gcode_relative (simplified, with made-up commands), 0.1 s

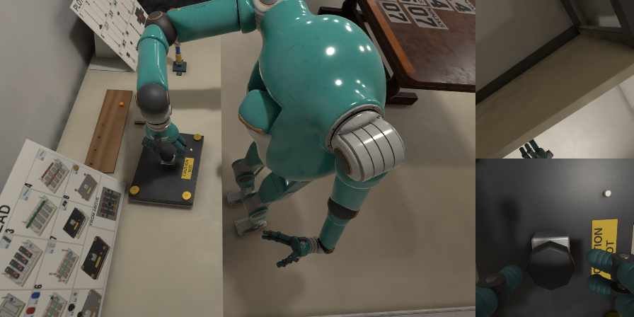R 402 -19 882, 0 0 -100, -93 36 0, 51, tips 0 -35 145, 12 33 147, -12 34 147. L 102 323 610, 97 -19 14, 7 81 58, 126, tips 0 75 145, 12 -74 147, -12 -74 147. Base. Camera 380 392 1544, -24 -44 -86, -95 30 12

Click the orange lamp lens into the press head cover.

T1 G91 G1 X3.9 Y-8.7 Z3.4 A0.0 B0.0 C0.8 S51.6
